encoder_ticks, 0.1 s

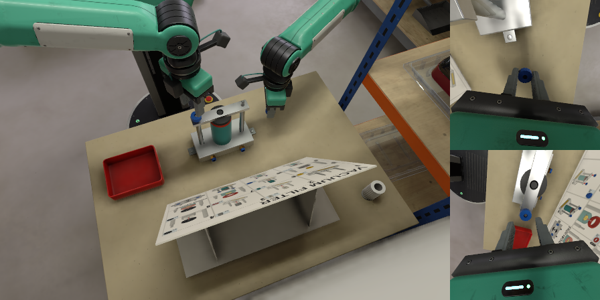R joints 120 11 -108 101 -63 75 146, 492 43 217, 1 -1 -100, 90 44 0, 40. L joints 81 60 -88 123 -98 87 133, 473 269 59, 0 0 -100, -94 34 0, 25. Torso joints 586. Base. Camera 888 -3 745, -44 13 -89, 34 94 -3
3410,2177,820,3203,1327,2898,3706,40,2965,2733,1041,3448,934,3038,3566,25,586,0,0,2048

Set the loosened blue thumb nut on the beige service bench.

3403,2167,791,3210,1319,2860,3818,40,2951,2730,1009,3441,903,3003,3567,0,587,0,0,2048
